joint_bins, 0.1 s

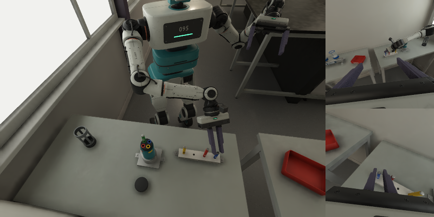R joints 73 9 -91 78 -153 74 85, 652 -12 850, 73 -6 -68, -8 -100 0, 24. L joints -13 47 65 134 -72 89 -14, 352 331 1113, 70 -57 -42, -62 -78 2, 128. Torso joints 336. Base. Camera 842 -303 1487, -61 15 -78, 29 96 -4

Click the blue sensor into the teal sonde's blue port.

128 127 126 125 128 125 129 47 128 128 128 128 128 128 128 255 128 128 128 128
